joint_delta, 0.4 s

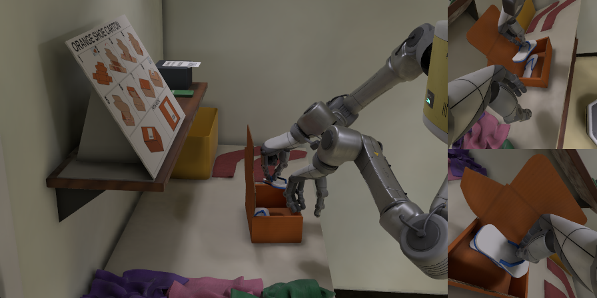R joints 31 36 -62 125 1 -101 73, 535 -149 160, 7 -17 -98, 99 -8 9, 0, tips 17 43 135, 17 59 136, 7 49 68, -11 47 60. L joints 28 38 -56 134 29 -82 33, 451 61 158, -6 6 -100, -68 73 9, 40, tips 14 -23 134, 25 -79 135, 7 -78 135, -11 -79 132. Torso joints 849. Base. Camera 673 1338 803, 0 -94 -35, -100 -1 1

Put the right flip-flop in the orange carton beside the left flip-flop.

R471490457429449562521500t502515495i503485494m500500499r500500500 L500500500500500500500499t500500500i500500500m500500500r500500500 B500500500
